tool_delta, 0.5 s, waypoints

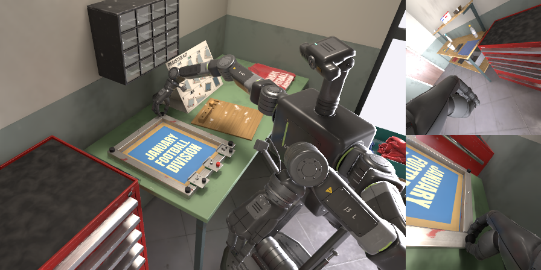R -177 932 1375, 0 100 0, -84 0 -54, 16, tips 16 29 124, 24 60 126, 6 60 125, -10 43 56, -22 42 51. L 108 574 374, 0 100 0, 87 0 49, 0, tips 13 -49 121, 21 -45 123, 5 -50 125, -12 -51 122, -28 -88 110. Base. Camera 975, 3 61 79, 100 -5 0

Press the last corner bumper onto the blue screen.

R500500498500500499505t500497500i500503500m500503501r500499500l500500500 L499501500500500500501t508467477i498518489m500512494r500500500l500501501 B500500500
